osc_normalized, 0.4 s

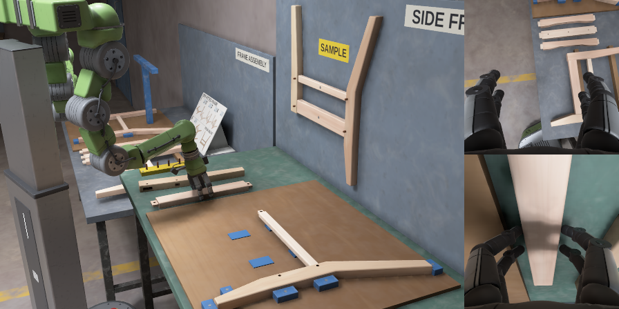R 414 -200 843, 21 -7 -98, 32 95 0, 59, tips 19 -37 146, 18 38 147, -18 38 146, -18 -38 147. L 329 689 1063, 22 43 -88, 89 -46 0, 126, tips 18 74 147, 18 -74 147, -18 -74 147, -18 74 147. Base. Camera -618 -1588 1646, 61 71 -36, 75 -66 -3

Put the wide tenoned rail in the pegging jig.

[0.001, 0.000, -0.023, 0.000, 0.000, 0.000, 0.31, 0.000, 0.051, -0.005, 0.000, -0.077, -0.016, 0.000, -0.077, -0.015, 0.000, 0.080, -0.015, -0.002, 0.000, 0.001, 0.000, 0.000, 0.000, -1.00, 0.000, 0.000, 0.000, 0.000, 0.000, 0.000, 0.000, 0.000, 0.000, 0.000, 0.000, 0.000, 0.000, 0.000, 0.000]
